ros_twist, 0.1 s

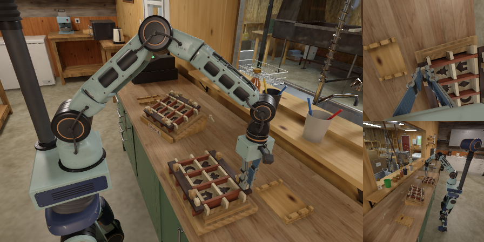R 521 -266 101, 0 0 -100, -100 1 0, 13. Base. Camera 78 -686 650, 37 79 -49, 91 -41 2

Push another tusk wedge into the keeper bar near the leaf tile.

twist: {linear: {x: 0.000, y: 0.000, z: 0.000}, angular: {x: 0.00, y: 0.00, z: 0.00}}
gripper: {position: 0.024}
cmd_vel: {linear: {x: 0.000, y: 0.000}, angular: {z: 0.00}}
